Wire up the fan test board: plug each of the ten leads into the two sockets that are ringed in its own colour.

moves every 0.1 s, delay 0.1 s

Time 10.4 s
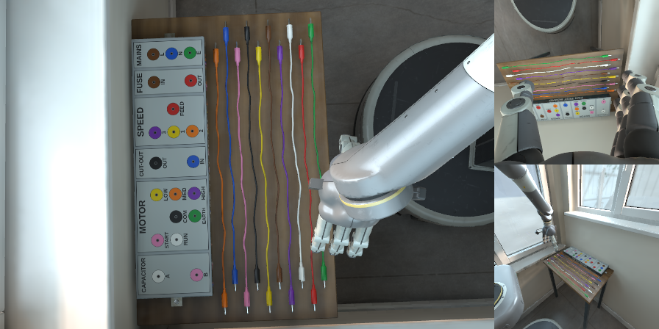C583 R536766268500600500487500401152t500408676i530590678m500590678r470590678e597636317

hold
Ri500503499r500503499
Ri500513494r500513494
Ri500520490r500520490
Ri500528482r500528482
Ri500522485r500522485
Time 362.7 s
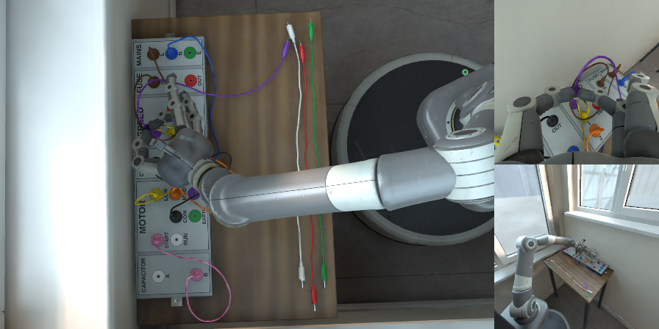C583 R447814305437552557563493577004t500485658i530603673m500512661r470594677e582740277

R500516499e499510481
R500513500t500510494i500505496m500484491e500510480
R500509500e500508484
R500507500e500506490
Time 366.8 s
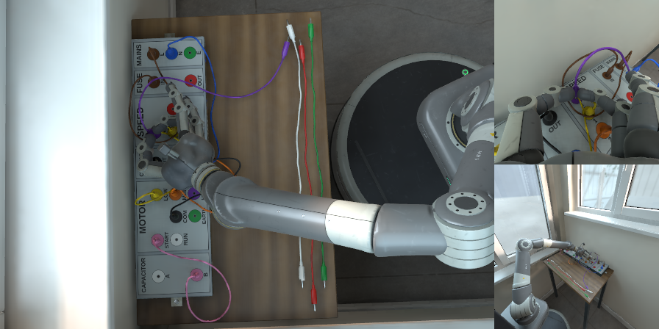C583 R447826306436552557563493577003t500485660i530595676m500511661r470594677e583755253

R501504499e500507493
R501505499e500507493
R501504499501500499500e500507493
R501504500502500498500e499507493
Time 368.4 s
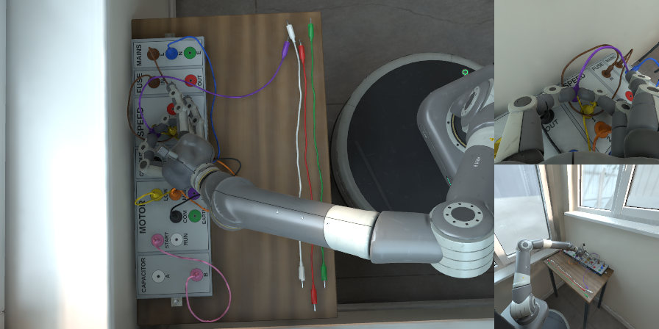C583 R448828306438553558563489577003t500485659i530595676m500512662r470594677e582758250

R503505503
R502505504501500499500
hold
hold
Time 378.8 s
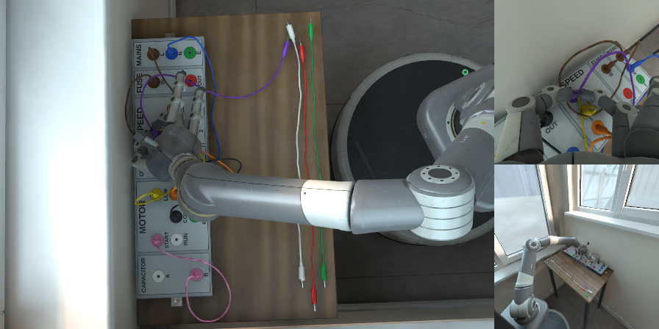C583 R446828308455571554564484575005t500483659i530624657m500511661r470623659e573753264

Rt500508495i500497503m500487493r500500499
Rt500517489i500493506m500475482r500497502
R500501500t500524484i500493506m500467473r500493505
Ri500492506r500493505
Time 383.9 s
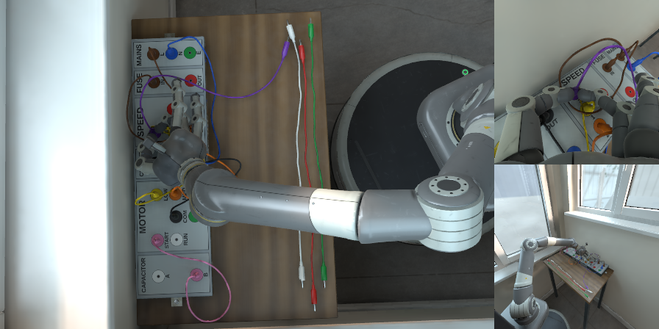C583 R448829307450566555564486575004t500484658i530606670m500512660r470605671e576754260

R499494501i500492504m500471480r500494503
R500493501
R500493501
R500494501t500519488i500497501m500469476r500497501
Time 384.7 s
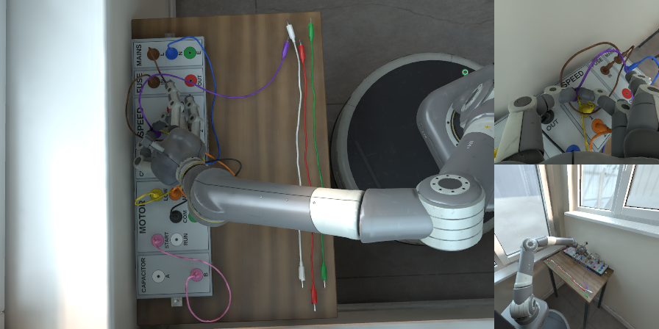C583 R447826307450566556564485575003t500486657i530595676m500513663r470595676e577753260

hold
R500498499
hold
hold
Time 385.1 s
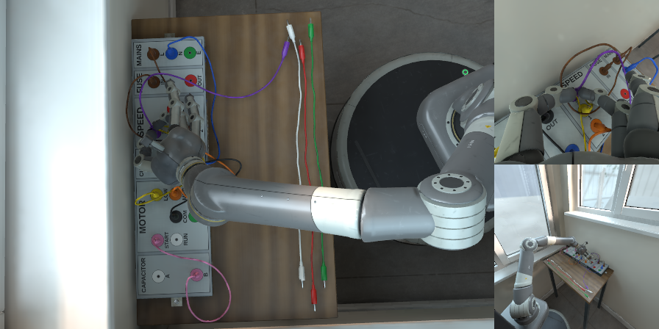C583 R447825307450566556564485575002t500488657i530595676m500513664r470595676e577753260

hold
R500501499502499500500
R500501499504498500500
R500501497505498500500
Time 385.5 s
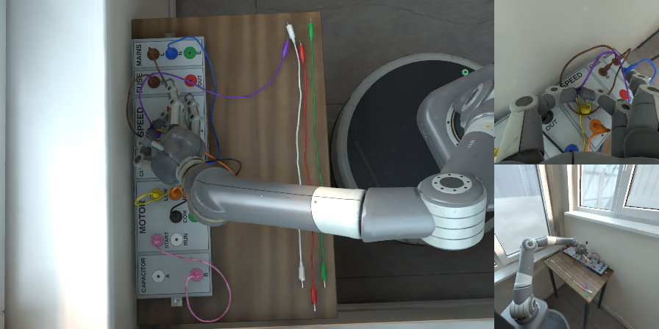C583 R447825308449565557563483575002t500489657i530595676m500514665r470595676e577753259

R500502497505499500500m500466472
R500503499t500515491m500472478
R500504501501500501500e500501499
hold
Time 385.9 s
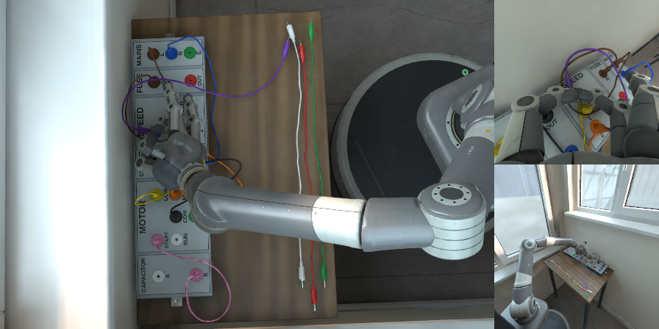C583 R447825306448561560562479576000t500491655i530595676m500507661r470595676e577755257

hold
hold
hold
hold
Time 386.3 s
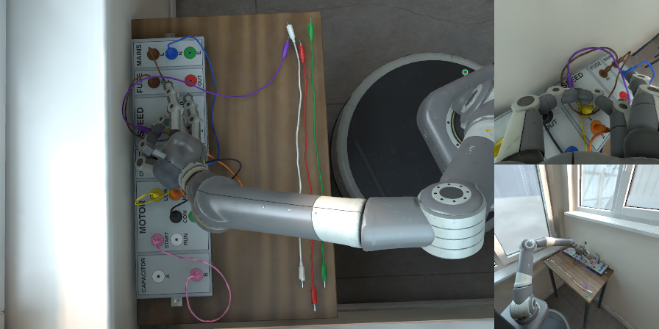C583 R447826307448561560562480576000t500491655i530595676m500507661r470595676e577755257

hold
hold
hold
hold
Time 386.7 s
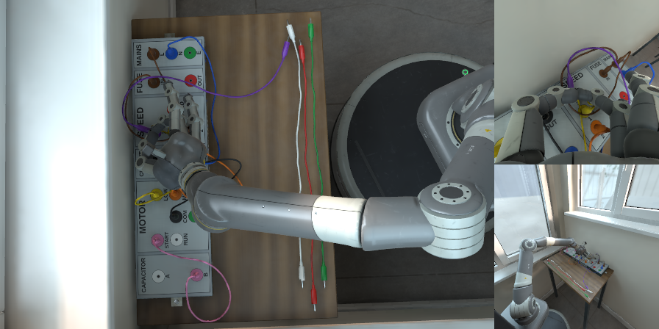C583 R447826307448561559562480576000t500491655i530595676m500507661r470595676e577755257

hold
hold
hold
hold
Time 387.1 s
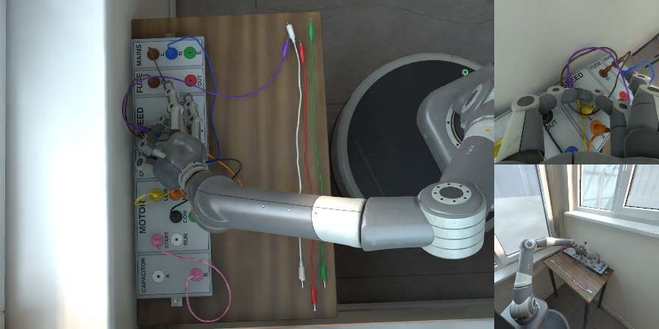C583 R447826307448561560562480576000t500491655i530595676m500507661r470595676e577755257

hold
R499498501498497497500t500514491i500501500m500473479r500501500
R497496501495494494500t500507496i500510495m500483487r500510495
R496495503493492492500t500496500i500517491m500500496r500517491
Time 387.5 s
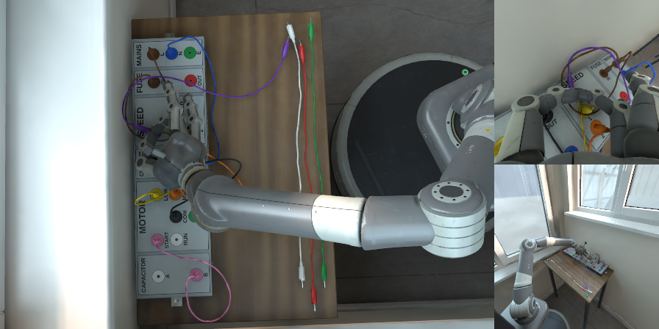C583 R447826307448564557559479578000t500491655i530596676m500507661r470596676e577752262

R495495502492490491500t500489502i500525484m500509499r500521487
R494495502491489491500i500522485m500510500r500518488
R495497502490489492500t500492503m500508501r500513490
R496499502491490493500r500509493
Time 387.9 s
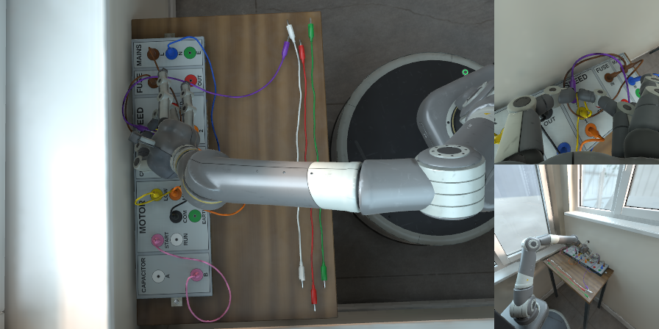C583 R445824307450575543547482587006t500484656i530619662m500513659r470616664e575746273

R496499502493492494500
R497500500496495497500i500502498
hold
R501500500r500502498
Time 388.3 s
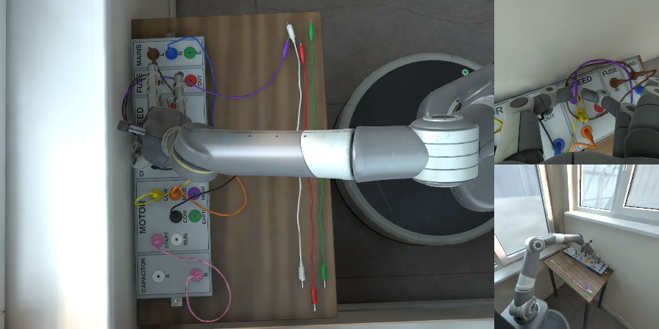C583 R443824307452583529535487593013t500481658i530623659m500517660r470623658e572743284

hold
Ri500503497
hold
R499502501r500503497
R497505502
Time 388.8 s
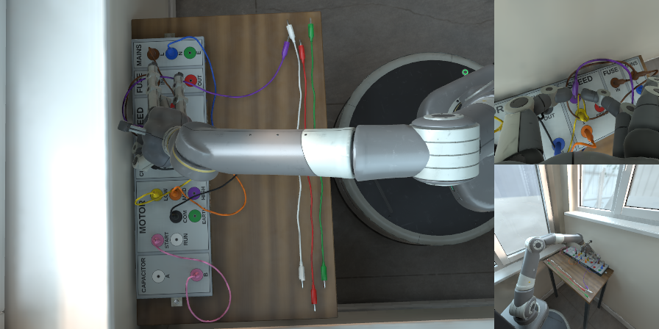C583 R443824307452583529535488593014t500480658i530623659m500517660r470623659e572743284

R496507502
R495508503
R495508503
R496507503
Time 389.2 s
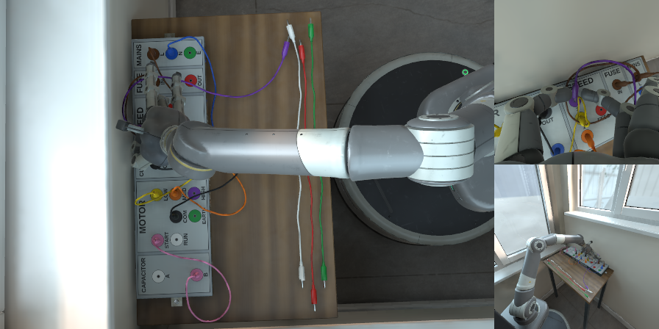C583 R442827308452583529535487593014t500480658i530622659m500517660r470622659e570744284

R498504501
R499502500
hold
hold
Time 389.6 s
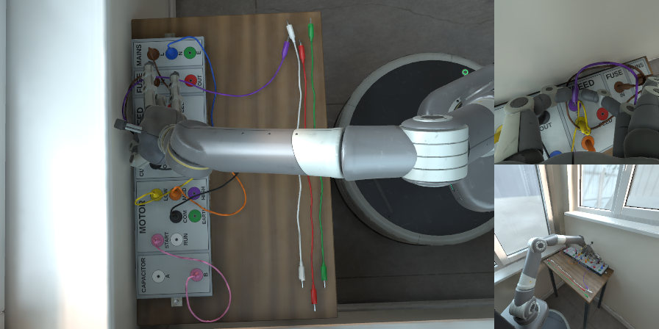C583 R440829309452583529535487593014t500480658i530622659m500517660r470622659e569745284

Rt500505500i500502498m500495500r500502498
hold
Rt500505500m500495500
Rt500504500m500495500
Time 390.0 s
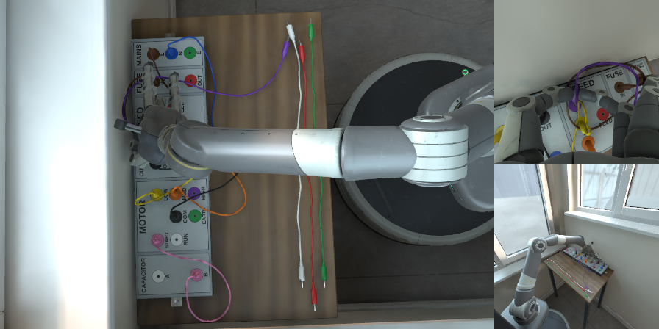C583 R440829309452583529535487593006t500484658i530622660m500514660r470622660e569745284

Rt500499500m500499500
Rt500502498i500502498m500495497r500502498
Rt500505497i500499501m500491495r500498501
Rt500507496i500494505m500489494r500494505
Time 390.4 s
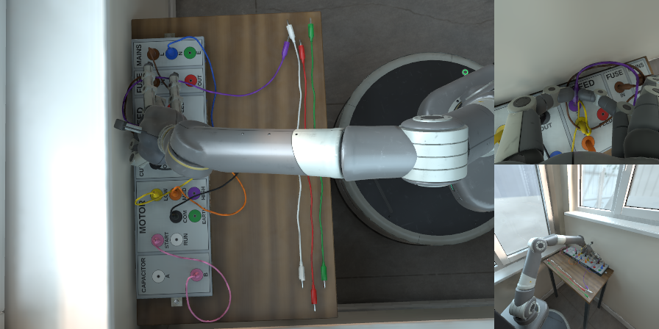C583 R440829309452583529535487593005t500484658i530621660m500512660r470621660e569745284

Ri500492506r500493506
Ri500491507r500494504
Ri500492506r500495504
Ri500492505r500495503
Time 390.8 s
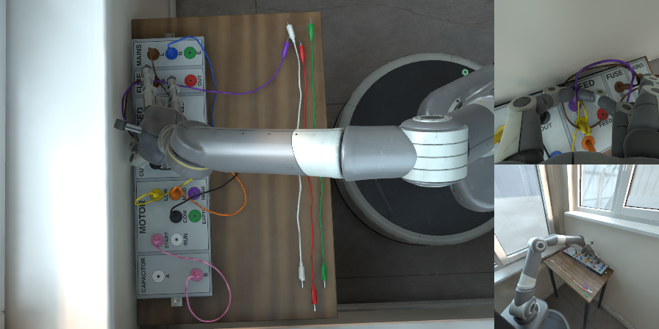C583 R440829309452583529535487593004t500484659i530614666m500512660r470612668e569745284

Ri500495503r500493504
hold
Ri500493504r500494503
Ri500492505r500494503
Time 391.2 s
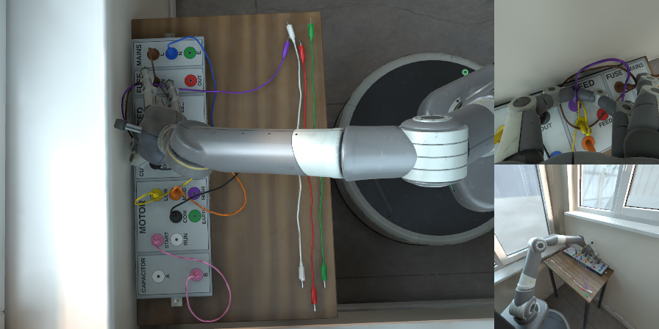C583 R440829309452583529535488593004t500484659i530610668m500512660r470605672e569745284

Ri500492505r500494503
Ri500493504r500494503
Rr500494503
hold
Ri500495503
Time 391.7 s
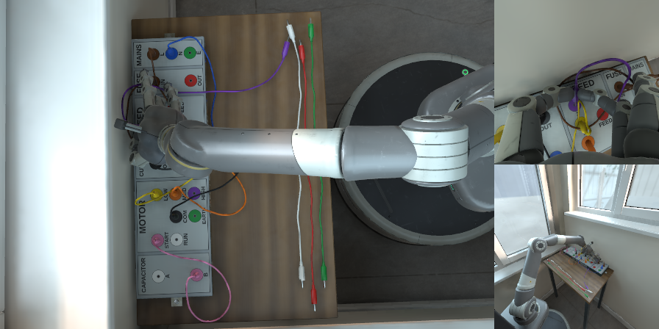C583 R440829309452583529535488593004t500484659i530605672m500511660r470597675e569745284

hold
hold
R501500500502502501500
R502499499505504503500
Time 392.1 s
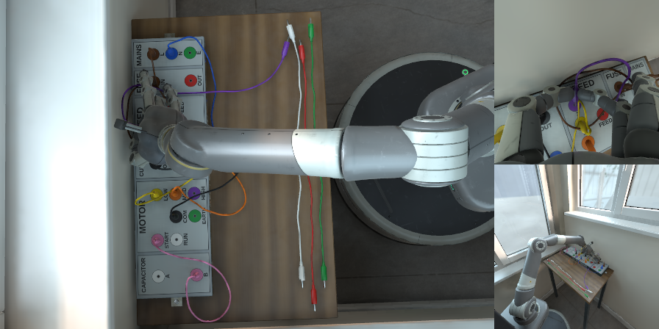C583 R440829309452583529535488593004t500484659i530604672m500511660r470596676e569745284

R503499498506506504500
R504498498506508505500
R504499497507509506500
R505499497506510506500
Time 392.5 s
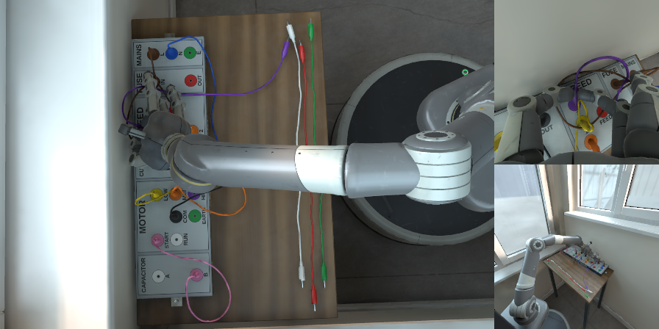C583 R441828309450577539544483588004t500484659i530601674m500511660r470596676e571747276

R505499497504509506500
R505498499503507507500
hold
hold
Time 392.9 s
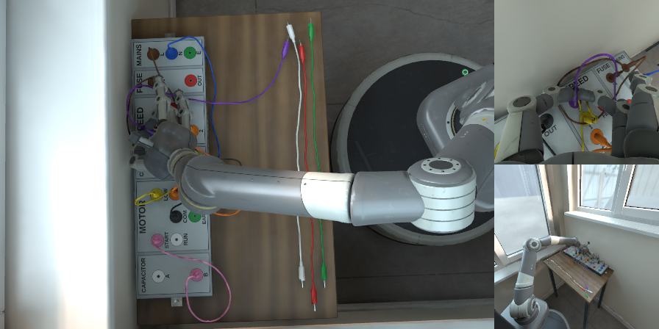C583 R444827308449569551557483581004t500484659i530600674m500511660r470595676e574752265

R500500501
hold
hold
hold
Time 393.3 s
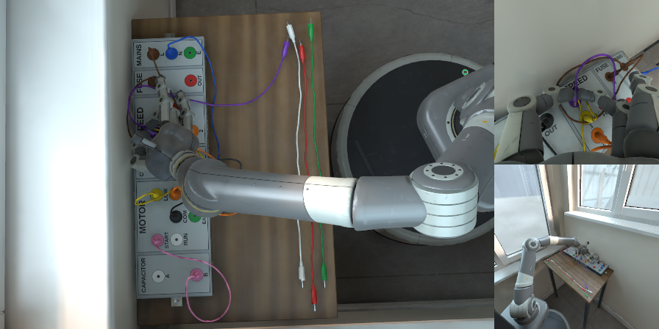C583 R444827308449569551557483580004t500484659i530600674m500511660r470595676e574752265

R499498501502498504500
R498496501504495508500
R498497500505494509500
R498499501505494509500
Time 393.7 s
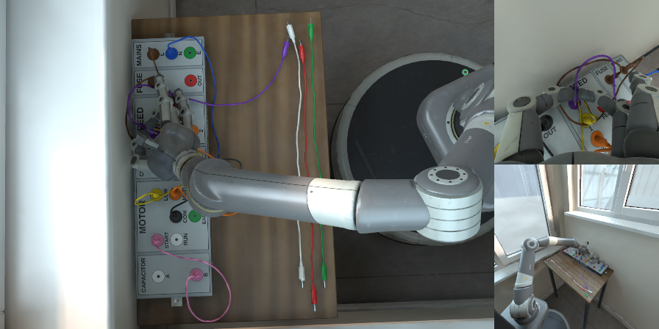C583 R443826308441563551554484582004t500484659i530600674m500511660r470595676e577752261

R499501500503496507500
R501501499502498504500
hold
hold
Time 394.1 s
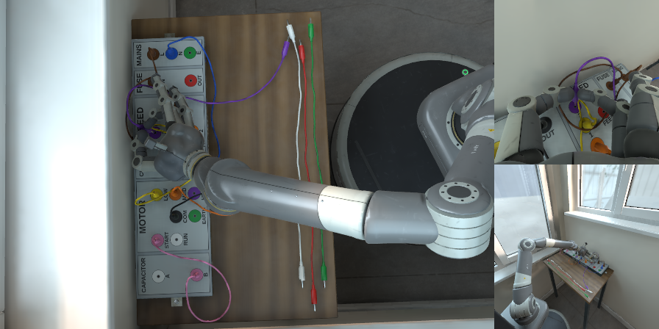C583 R443826308434556550551484584004t500484659i530600674m500511660r470595676e580754257

hold
R500503501
R500505501
R501505501
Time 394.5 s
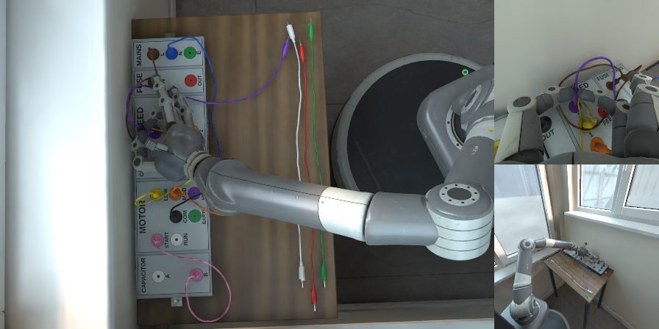C583 R443826308434556550551484584004t500484659i530600674m500511660r470595676e580754257

R501505501
R501506501
hold
R500505500
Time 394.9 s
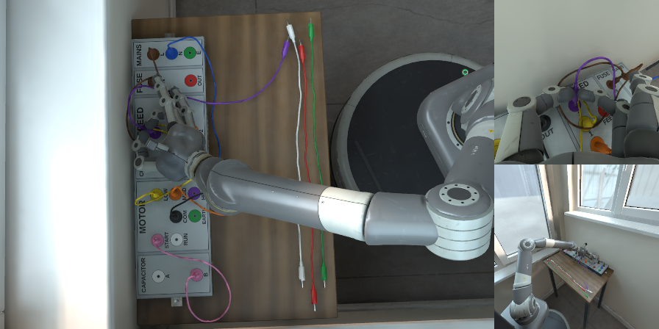C583 R443827308434556550551484585004t500484659i530600674m500511660r470596676e580754257

hold
hold
R500504501
hold
R499504501502502500500
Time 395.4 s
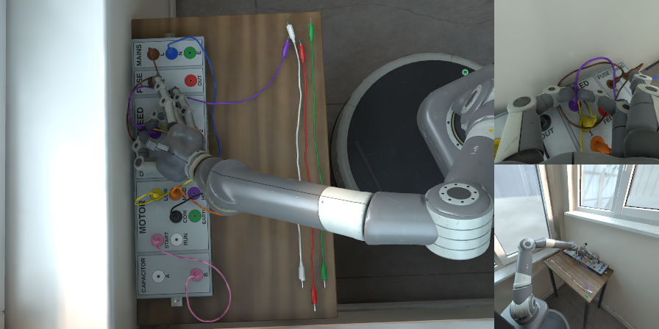C583 R443827308434556550551484585004t500484659i530600674m500511660r470596676e579754257

R498504500503504498500
R499503500503506497500
R501502500502506498500
R503502499501505499500e497505497
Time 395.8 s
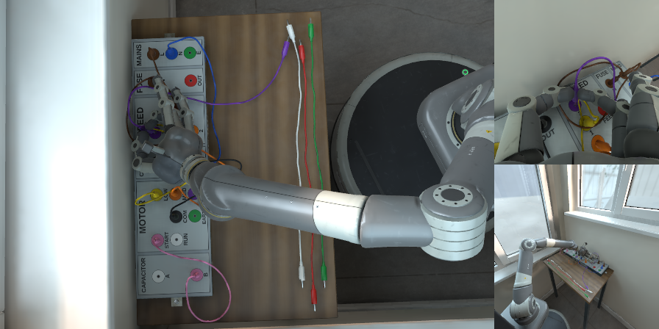C583 R443827308439558555554479581004t500484659i530600674m500511660r470596676e577756256

R504501499501505499500
R504501499500505499500
R504501499500504499500
R504500499500503499500
